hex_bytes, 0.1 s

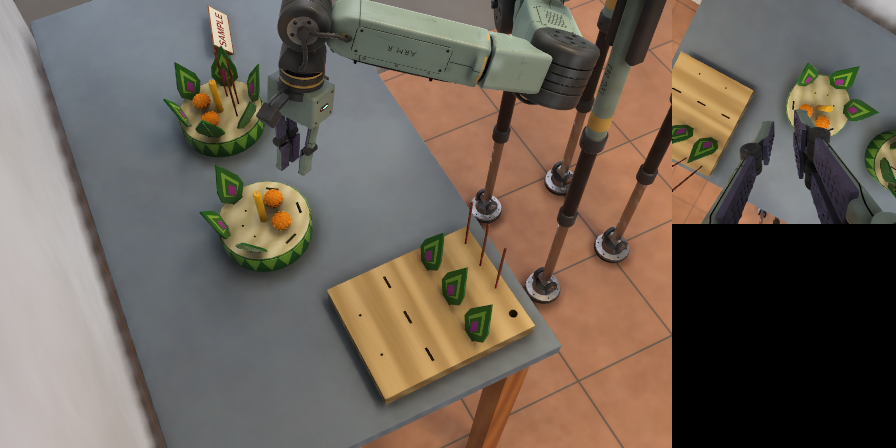R -122 901 695, -15 97 -20, -81 0 59, 21. Base. Camera 1913, -6 84 54, 100 7 0

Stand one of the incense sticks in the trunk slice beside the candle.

78D6FA7C184E85372BD34800800800
